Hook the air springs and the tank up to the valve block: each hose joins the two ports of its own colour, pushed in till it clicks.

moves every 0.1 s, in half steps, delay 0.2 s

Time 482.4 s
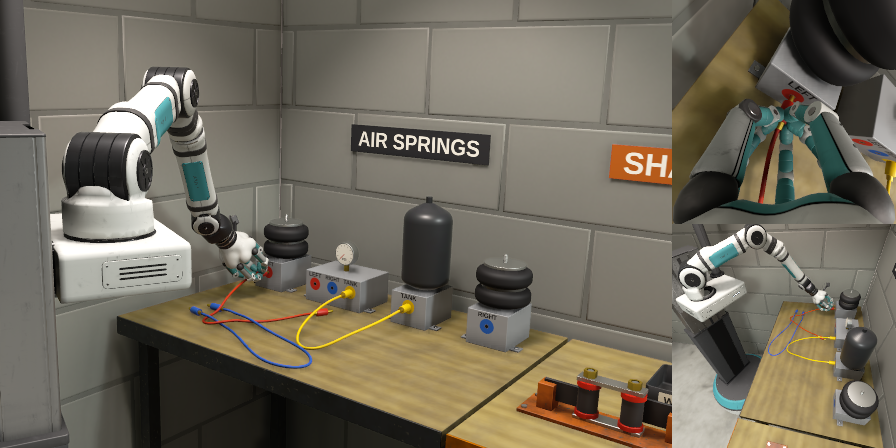C512 R452635726545569557561522424009t500488644i510497644m506509643r494514645l487493645e419514624

Rt500504498m497495497r504490495
hold
Rl509506495
R505494503
R509494508
R513494513i493502496
R513494513r504489494
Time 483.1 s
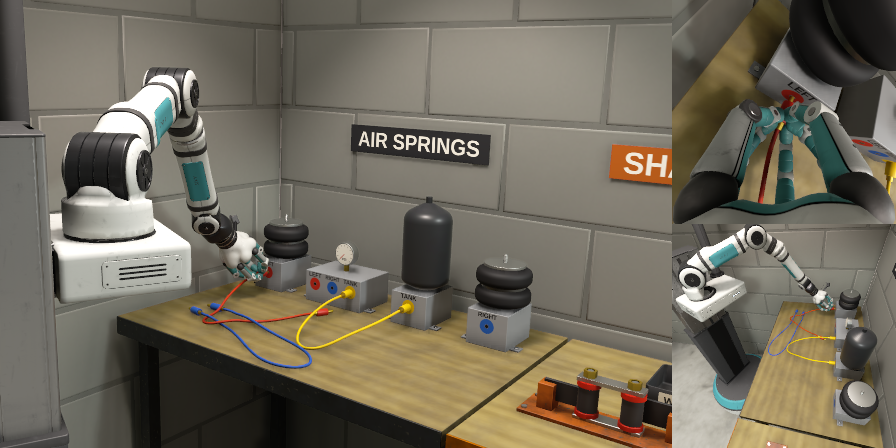C512 R452635726545569556561522424009t500489644i510497644m506509643r494514645l487493645e419515624

R516490517l510506494
R519490519i493502496
R519492519
R513490513
hold
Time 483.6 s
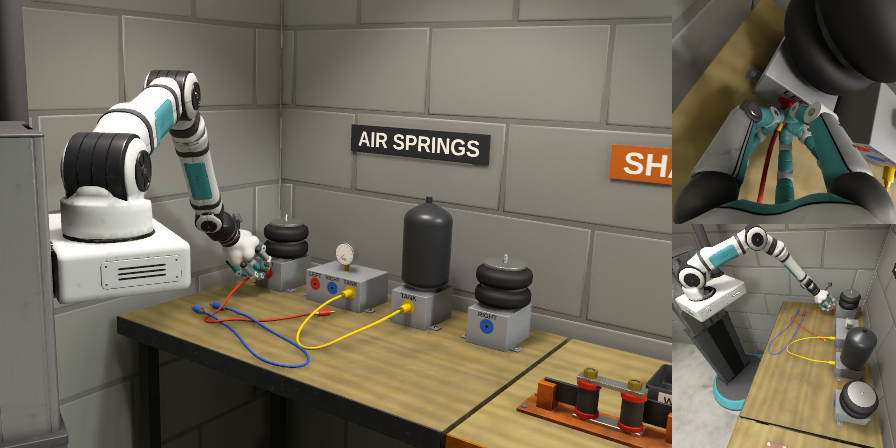C512 R454635728545570556561522424009t500490644i509497644m505509643r492514646l485494646e420516624

Rl512505494
hold
R509492508
R505496503
R501498498
R498498492
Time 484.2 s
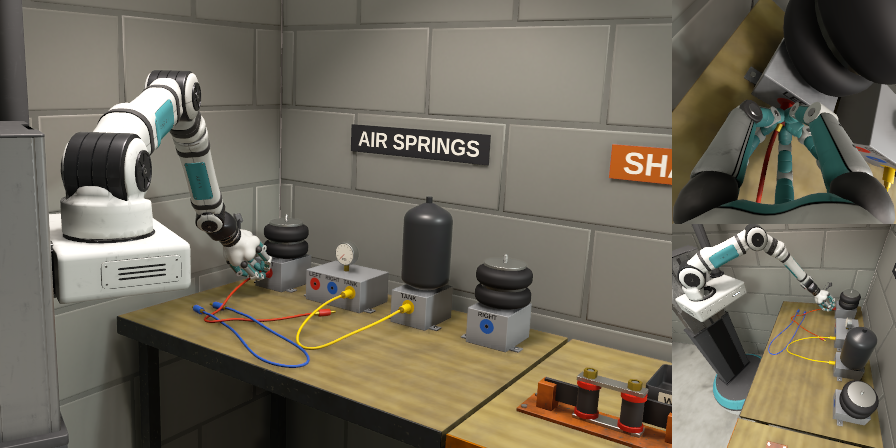C512 R454635728545570556561522424009t500490644i509497644m504509642r492514646l485494646e420516624

R496498491r505489494
R496498491l510507494
Rt500501500i496501498m500499500r501493497l506506496
Rt500501499i495501497m499498499r502492496l506507495
Rt500503498i494502496m498497498r503491495l508506495
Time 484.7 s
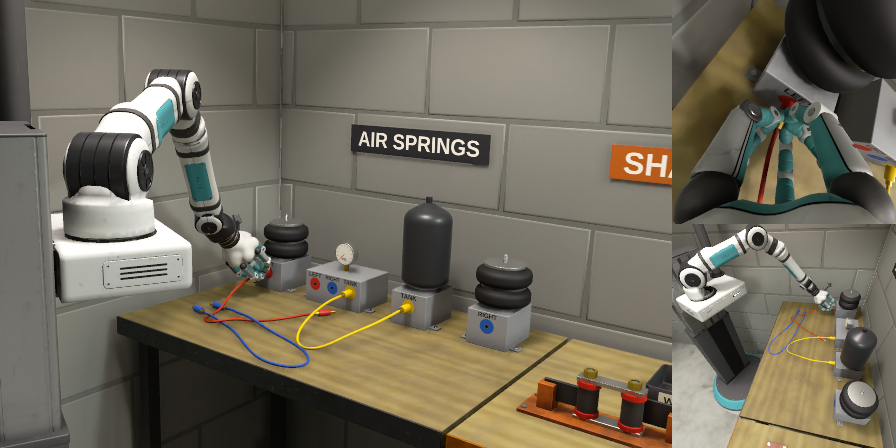C512 R454635728545569557561522424007t500489644i509497644m505508642r494513645l487492646e419515624

Rt500504498i492503495m497495497r504490494l509507494
hold
Rt500503499i494502497m498496498r503491495l507506496
R498496496t500499501i499500500m501500501r500495498l503504498
R498494496t500492502i507498502m505506503r495501501l495502501
Rt500493502i507498502m505506503l496502501
R497492493t500493502i507498502m505506503r494502501l494502501
R495492492t500496501i505498501r495501501l494502501
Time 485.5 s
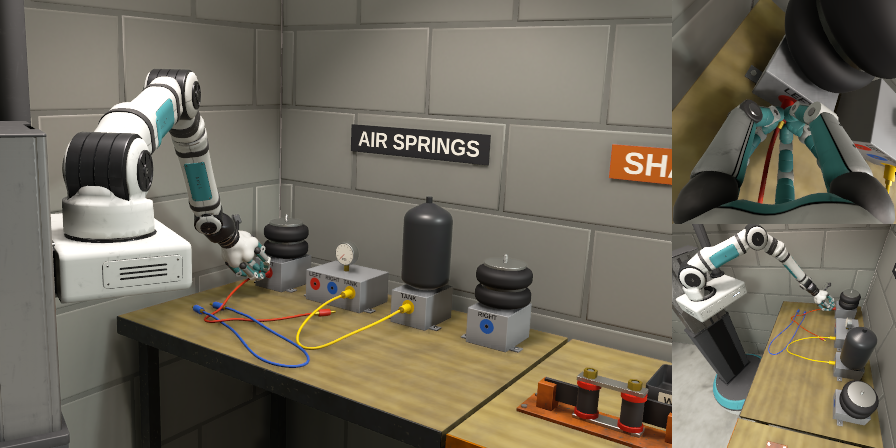C512 R453635728545569557561522424011t500487645i511496645m507510644r493514646l486492646e419515624

R495490492t500496500i504498500m503504501r494502500l493501500
R496486491t500497500i504499500r495502500l496500500
R494478487i503499500m502503500r498502500l498499500
R489470484t500495500i505498500m503504500r499504500l497498500
R498466464499508502500t500495500i505498500m503504500r499504500l496498500
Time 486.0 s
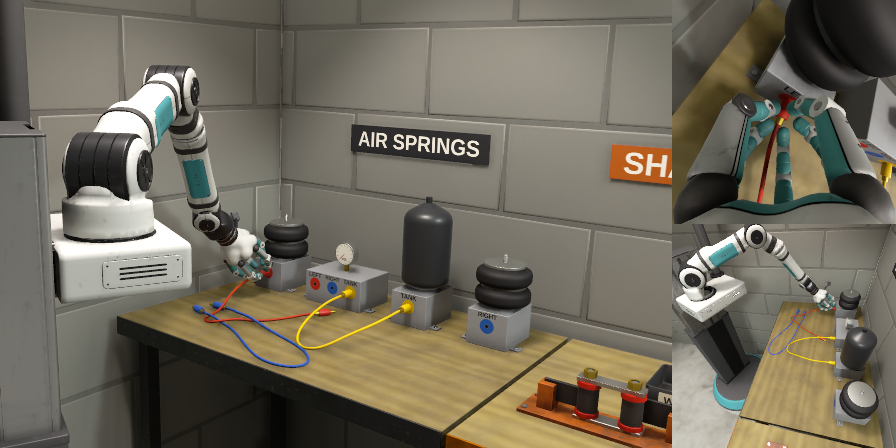C512 R452633726545569557561522424027t500479646i519494646m512517647r486517647l478494647e419513623

R517468433497520505500t500498500i502499500m501501500r501501500l499499500
R532476416494528506500t500498500i502500500m501502500r500502500l499499500
R540488412494530506500t500499500r500501500
R549498415494532506500t500497500i503499500m502503500r498502500l498499500
R559502421494532506500t500500501i501500500m501501500r499500500l499500500
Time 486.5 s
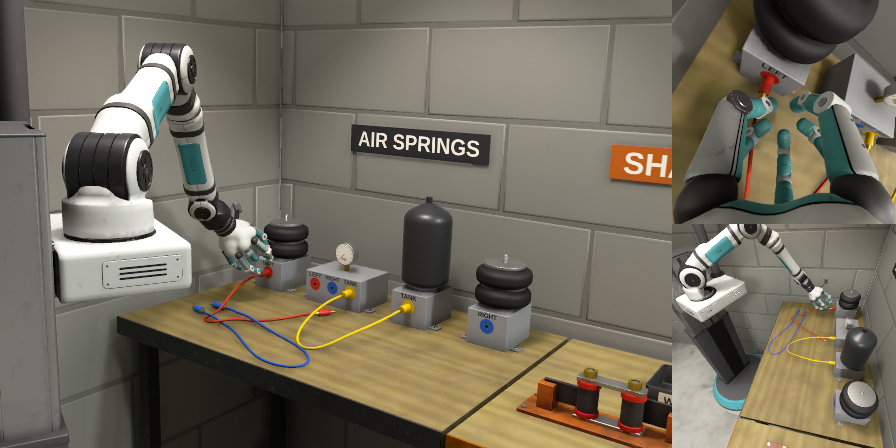C512 R455626714550571549551522417035t500474647i524492646m515520647r485521647l476492647e419501618

R567502428495532504500t500498500i502499500m502502500r498502500l498499500
R573502434495532504500t500501500i501500500m501500500r500501500l499500500
R577504439497530505500t500498500i502499501m501501500r499502500l498499500
R578510445497530505500t500500499i500500501r500500499l499500500
R575514457498526503500t500498500i501499500m501501500r499501500l498499500
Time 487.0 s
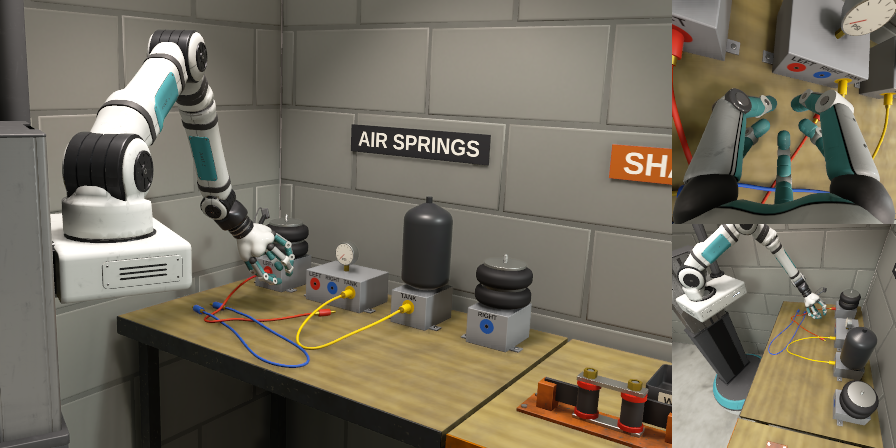C512 R472626693558576530523520405040t500472647i526492646m517523647r483523647l474492647e425496614

R567518471499522502500t500500499i500500499m499500500r500499500l500499500
R553516483501516503500t500498500i501500499m500501500r499501500l499499500
R534510490501510503500l499500500
R519502495m501501500
R508500495
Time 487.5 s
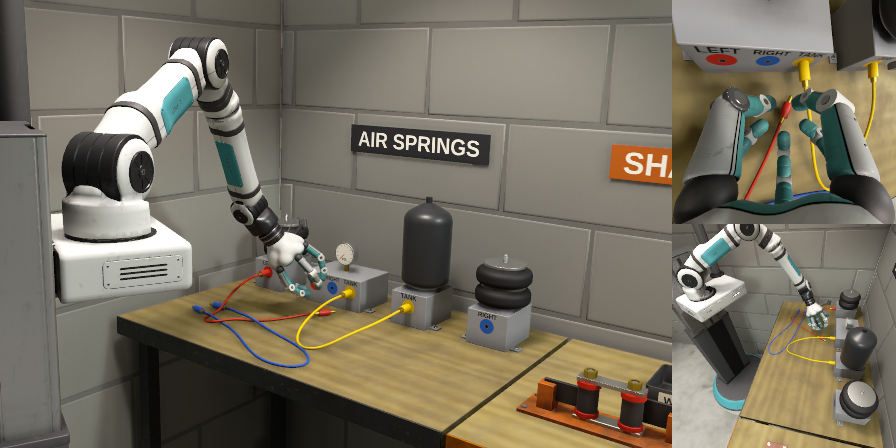C512 R491631683560579516500519402041t500471646i527491646m517523647r483523647l472491647e436500614

hold
R499498497
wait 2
R498500496l501500500
R489508491501502498500t500503500i497501500m498497500r502497500l504501500
R482520484t500501500i498500500m498497499r502498500l503501499
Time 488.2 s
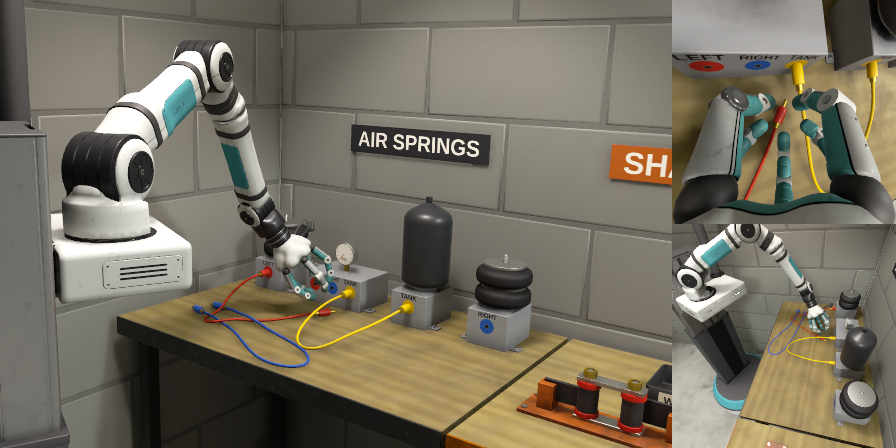C512 R494632682560579515498519402044t500470646i528491646m518524647r482524646l472491647e437501614

R489532484498500499500t500505498i493502498m495493497r505494497l507502497
R501538487t500502500i499500500m499498500r501499500l502501500
R512536488t500504501i497501501m498497501r502497501l503501501
R517530492i498501501
R515524495t500504501i497501501m498497501r502497501l504501501
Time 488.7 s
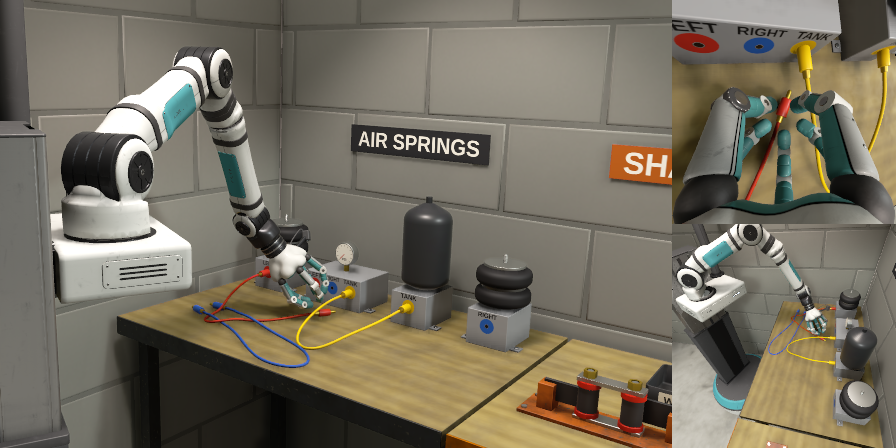C512 R492639680560579514498519402034t500474645i524492645m514519645r486520645l477492645e437505616

R510516499t500505500i495502500m497496500r503495500l505502500
R505512499t500506500i495502500m497496500r503496500l505502500
R504510498t500503498i496501498m497496498r502497498l503501498
R502508497t500506497i492503496m494492495r504493496l507503496
R500506496t500506497i491503496m494491495r503492496l507504496
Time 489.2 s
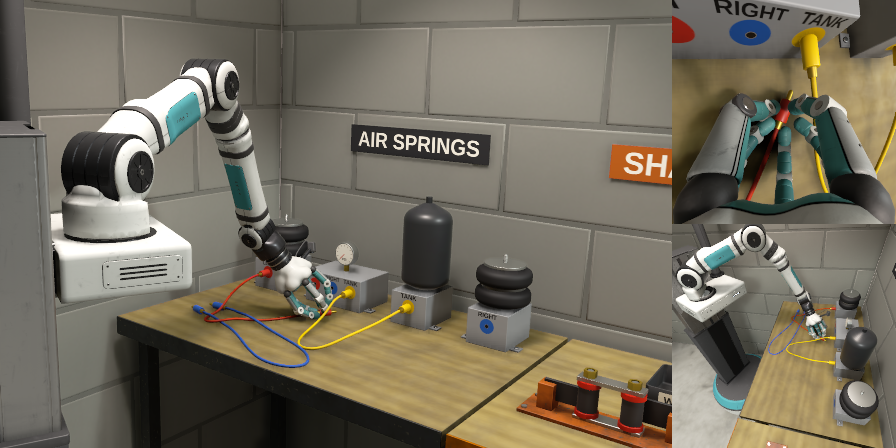C512 R495645679560579514498519402024t500480647i520494647m512517647r490516646l483493646e439510618

R500504496t500507497i490503495m494491495r504491496l508505496
R498504496i491503496m496495497
Rt500501500i495502498m499499500r501495498l504504498
hold
R499502495
